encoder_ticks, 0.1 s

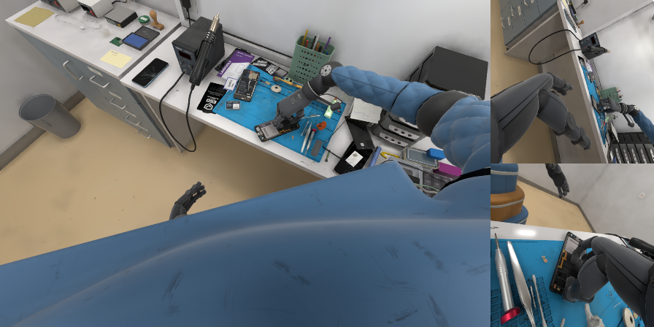R joints 48 44 -64 67 105 -61 -87, 482 -274 758, 0 3 -100, 2 100 3, 17, tips 18 23 106, 26 70 108, 6 44 75, -13 40 66. L joints -21 33 -40 100 20 21 99, 265 69 787, 24 -97 8, -91 -19 37, 96, tips 17 13 122, 29 -106 123, 6 -107 125, -18 -107 121. Torso joints 391. Head -15 66. Camera 102 -15 1371, 39 -11 -91, -26 -97 0
2593,2551,1314,2813,3248,1354,1064,17,18,23,106,26,70,108,6,44,75,-13,40,66,1811,2420,1588,3185,2273,2287,3172,96,17,13,122,29,-106,123,6,-107,125,-18,-107,121,391,1877,2800

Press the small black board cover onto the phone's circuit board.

2586,2542,1314,2795,3250,1357,1048,18,17,22,108,26,70,109,6,44,75,-13,40,66,1811,2420,1589,3187,2273,2284,3172,96,17,13,122,29,-106,124,6,-107,125,-18,-107,121,390,1876,2800
